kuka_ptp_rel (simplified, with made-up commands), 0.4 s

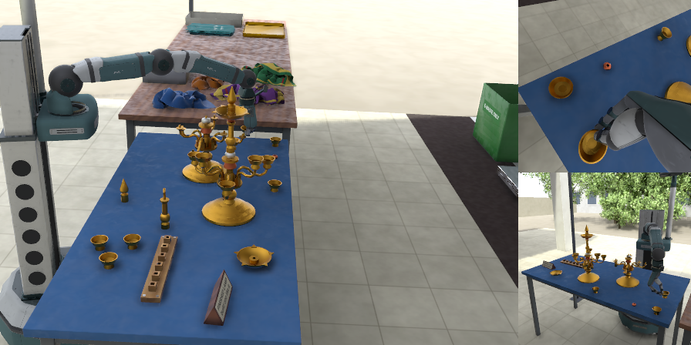R joints -10 76 35 68 100, 756 159 71, 3 61 -79, 2 -79 -61, 0, tips 15 39 124, 21 50 125, 4 52 125. Torso joints 582. Base. Camera 260 -2044 931, 22 88 -42, 97 -22 4

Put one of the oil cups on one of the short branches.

PTP_REL {A1 0.73, A2 -9.50, A3 14.68, A4 -4.97, A5 4.99}
